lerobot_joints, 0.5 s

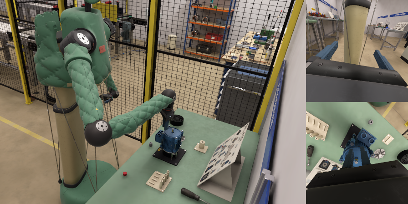R joints 45 52 -65 121 -119 93 36, 604 -221 214, 0 -1 -100, -44 90 -1, 21. L joints -53 50 -14 99 122 -89 29, -27 354 -4, -38 -92 4, -92 37 -11, 110. Torso joints 910. Base. Camera 656 -1449 1036, -10 88 -47, 99 15 7
{"right_j1.pos": 45.3, "right_j2.pos": 51.8, "right_j3.pos": -65.0, "right_j4.pos": 120.6, "right_j5.pos": -118.7, "right_j6.pos": 93.0, "right_j7.pos": 36.0, "right_grip.pos": 19, "left_j1.pos": -52.7, "left_j2.pos": 50.0, "left_j3.pos": -13.9, "left_j4.pos": 98.5, "left_j5.pos": 122.0, "left_j6.pos": -88.6, "left_j7.pos": 28.9, "left_grip.pos": 100, "t1.pos": 910.2, "forward.pos": 0.0, "left.pos": 0.0, "turn_left.pos": 0.0}

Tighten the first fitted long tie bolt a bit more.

{"right_j1.pos": 46.2, "right_j2.pos": 54.1, "right_j3.pos": -68.7, "right_j4.pos": 120.1, "right_j5.pos": -119.1, "right_j6.pos": 89.1, "right_j7.pos": 15.9, "right_grip.pos": 19, "left_j1.pos": -52.7, "left_j2.pos": 50.0, "left_j3.pos": -13.9, "left_j4.pos": 98.5, "left_j5.pos": 122.0, "left_j6.pos": -88.6, "left_j7.pos": 28.9, "left_grip.pos": 100, "t1.pos": 910.2, "forward.pos": 0.0, "left.pos": 0.0, "turn_left.pos": 0.0}
